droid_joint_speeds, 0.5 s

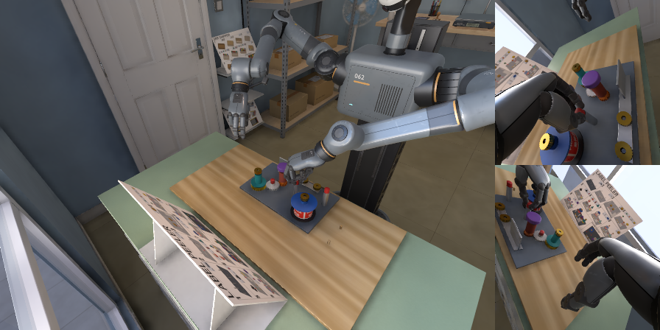R joints 39 119 -40 131 112 -38 -1, 488 -323 167, 0 0 -100, 85 52 0, 74, tips 17 2 124, 28 92 125, 6 92 125, -13 40 66. L joints 106 56 -111 122 58 -25 59, 519 -41 97, 2 -6 -100, -61 79 -6, 5, tips 16 -36 123, 25 -59 124, 6 -57 124, -14 -43 56. Torso joints 605. Base. Camera 1032 288 662, -52 -57 -64, -70 71 -6

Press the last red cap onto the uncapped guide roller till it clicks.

[0.00, 0.00, 0.00, 0.00, 0.00, 0.00, 0.00, 0.23, 0.000, 0.000, 0.000, 0.000, 0.000, 0.000, 0.000, 0.000, 0.000, 0.000, 0.000, 0.000, 0.02, 0.00, -0.01, -0.01, 0.04, 0.02, -0.04, 0.92, -0.007, 0.058, 0.025, 0.002, -0.030, 0.012, 0.000, -0.029, 0.013, 0.000, 0.000, 0.000, 0.001, 0.000, 0.000, 0.000]
